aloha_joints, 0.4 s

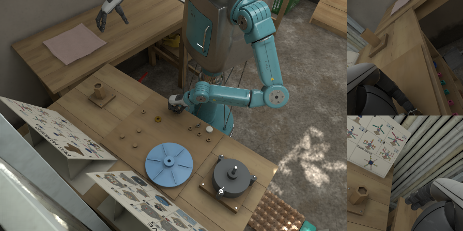R joints 123 44 -110 124 68 -72 84, 476 -158 311, 0 0 -100, 100 0 0, 96, tips 15 -12 123, 21 106 124, 4 106 125. L joints -1 48 -25 121 44 -51 -9, 352 205 23, 2 -3 -100, -70 72 -3, 2, tips 15 -34 124, 17 -58 125, 6 -43 69. Torso joints 333. Camera 709 821 973, -28 -51 -81, -88 48 1
[-0.011, 0.839, -0.439, 2.120, 0.766, -0.886, -0.152, 0.02, 0.015, -0.034, 0.124, 0.017, -0.058, 0.125, 0.006, -0.043, 0.069, 2.151, 0.771, -1.923, 2.161, 1.190, -1.259, 1.473, 1.00, 0.015, -0.012, 0.123, 0.021, 0.106, 0.124, 0.004, 0.106, 0.125, 0.333]

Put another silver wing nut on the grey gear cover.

[-0.003, 0.877, -0.408, 2.184, 0.794, -0.930, -0.115, 0.00, 0.016, -0.043, 0.122, 0.018, -0.049, 0.122, 0.006, -0.043, 0.064, 2.151, 0.771, -1.923, 2.161, 1.190, -1.259, 1.473, 1.00, 0.015, -0.012, 0.123, 0.021, 0.106, 0.124, 0.004, 0.106, 0.125, 0.333]
